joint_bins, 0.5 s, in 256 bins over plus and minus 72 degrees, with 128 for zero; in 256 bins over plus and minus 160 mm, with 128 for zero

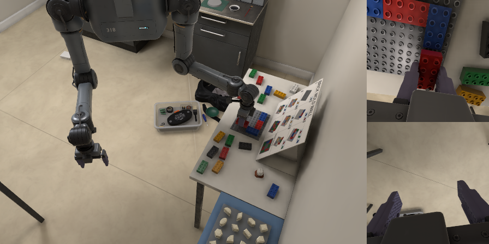R joints 7 0 -6 94 2 -101 4, 469 -206 119, 0 0 -100, 0 -100 0, 94. L joints -5 -7 53 101 -7 -93 10, 253 515 58, 0 0 -100, 82 -57 0, 30. Torso joints 659. Base. Camera 1117 143 1193, -62 5 -79, 9 100 -1

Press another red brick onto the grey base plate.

128 128 128 128 128 128 128 255 128 128 128 121 128 135 128 1 128 128 128 128
